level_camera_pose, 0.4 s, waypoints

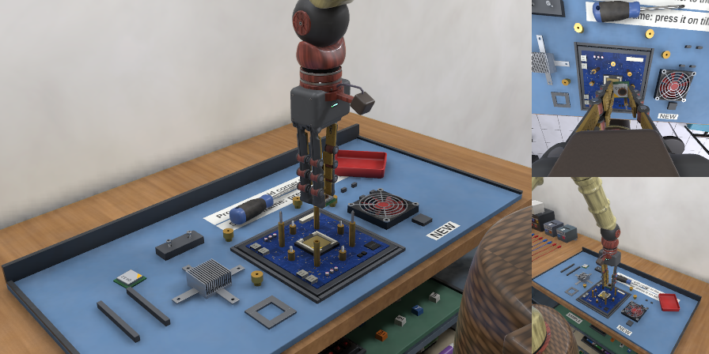R 69 479 940, -1 100 0, 67 0 74, 29. Camera 596, -2 43 90, 100 4 0
R517620485499600500567500574029

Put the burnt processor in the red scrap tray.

R531620524499600500548500588022
